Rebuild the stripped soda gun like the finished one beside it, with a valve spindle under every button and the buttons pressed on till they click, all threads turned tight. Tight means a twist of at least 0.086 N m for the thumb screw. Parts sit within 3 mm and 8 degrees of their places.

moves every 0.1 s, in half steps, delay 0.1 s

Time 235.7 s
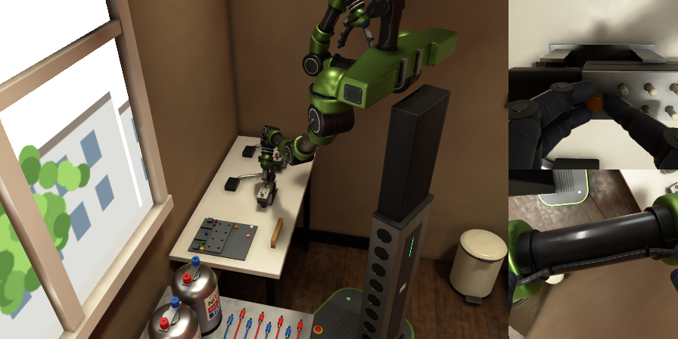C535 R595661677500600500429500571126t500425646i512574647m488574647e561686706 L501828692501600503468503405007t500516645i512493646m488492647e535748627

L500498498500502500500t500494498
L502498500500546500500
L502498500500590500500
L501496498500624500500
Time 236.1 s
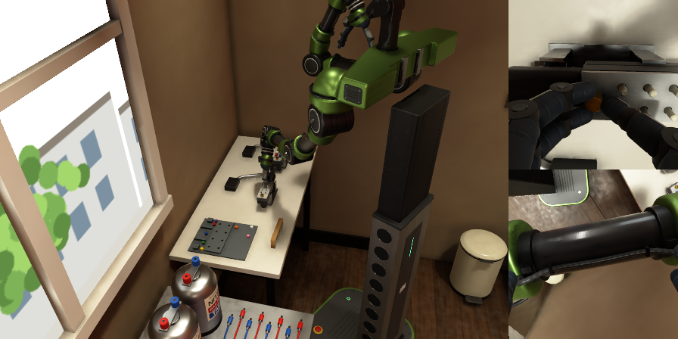C535 R595660677500600500429500571126t500425646i512574647m488574647e561685706 L501828692501600503466503406004t500515645i512494646m488493646e535747628

L501496498500640500500t500493498
L501496496500644502500t500492497i500504498m500505498
L501498496500644502500t500491497i500505498
L501496496501636504500
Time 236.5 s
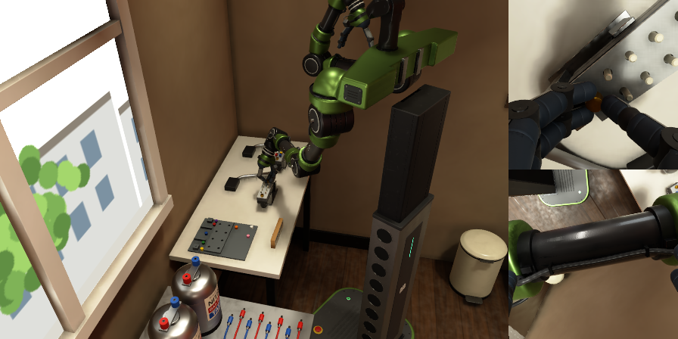C535 R594660677500600500429500571126t500425646i512574647m488574647e561686706 L501828691504600501408504462004t500515645i512494646m488494646e540756617

L501496496501620504500t500494498i500504499m500504499
L501496498501582504500t500498499i500501499m500502499
L500494498502538501500t500501500i500499500m500499500
L500494498502482500500t500502500i500497500m500498500
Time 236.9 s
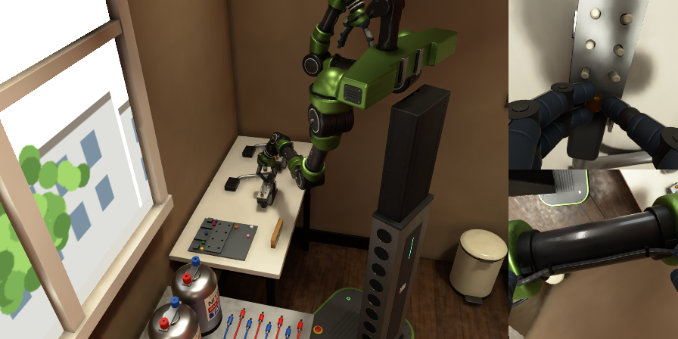C535 R594660677500600500429500571126t500425646i512574647m488574647e561686707 L501828691502600499402503522005t500515645i512494646m488493646e544763606

L500492498502434500500t500503500i500497500m500497500
L500494498500396500500
L500496498500372500500
L500498498499360502500t500498500
